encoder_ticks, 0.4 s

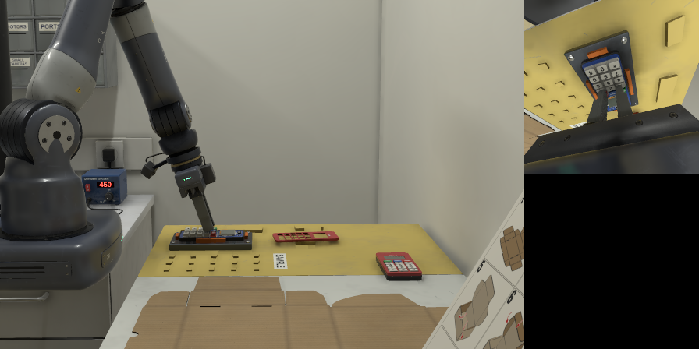R joints -43 32 124 -49 16 89, 329 192 45, 30 1 -95, 0 100 1, 17. Torso joints 517. Base. Camera 436 -1267 393, 0 99 -17, 100 0 -1
1555,2412,3459,1496,2228,3065,17,517,0,0,2048

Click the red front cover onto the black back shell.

1584,2372,3430,1779,2293,2760,40,517,0,0,2048
